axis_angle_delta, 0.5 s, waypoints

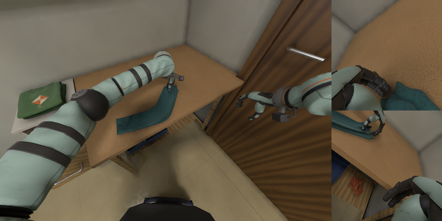R 511 -280 864, 0 0 -100, 94 33 0, 49, tips 12 9 104, 17 71 105, 3 70 105. L 731 4 796, -3 1 -100, -98 21 3, 50, tips 12 -8 105, 18 -71 105, 3 -71 105. Base. Head 3 34. Camera 242 3 1206, 61 4 -79, 5 -100 -2

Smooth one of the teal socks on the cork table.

right position: 0.1 0.1 0.0; gripper: 4.9; thumb: 0.0 0.0 0.0; index: 0.0 0.0 0.0; middle: 0.0 0.0 0.0
left position: -0.1 0.0 -0.7; rotation: -0.03 -0.17 -0.99 0.5; gripper: 4.7; thumb: 0.0 -0.3 0.0; index: 0.0 0.3 0.0; middle: 0.0 0.3 0.0
base: 0.0 0.0 -0.1
head: -0.1 0.0
